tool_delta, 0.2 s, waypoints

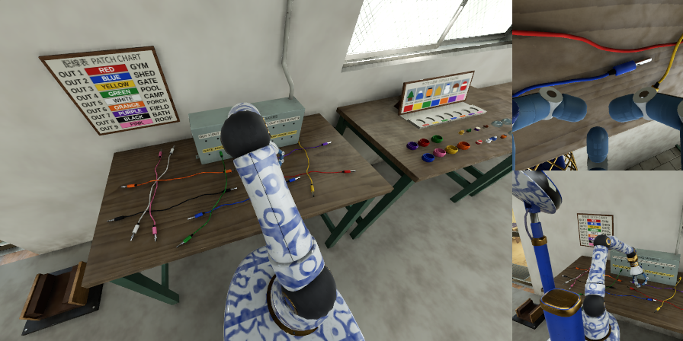R 91 619 552, 43 90 -10, 87 -44 -23, 21, tips 0 -18 132, 16 9 132, -16 9 132. Base. Camera 705, 0 75 66, 100 0 0

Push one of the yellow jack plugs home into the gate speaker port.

R496529516502486527500t500499501i500500500m500500500 B500500500
